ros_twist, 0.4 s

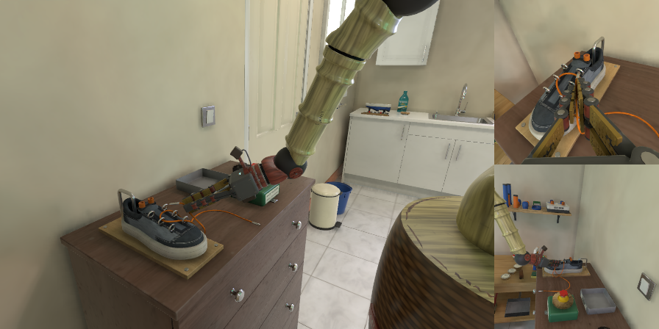R 615 -193 106, 88 23 -41, 24 -97 -5, 3. Base. Camera 354 389 440, 18 -92 -33, -98 -20 1

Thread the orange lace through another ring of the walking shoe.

twist: {linear: {x: 0.008, y: -0.007, z: -0.007}, angular: {x: -0.01, y: 0.00, z: 0.10}}
gripper: {position: 0.000}
cmd_vel: {linear: {x: 0.000, y: 0.000}, angular: {z: 0.000}}
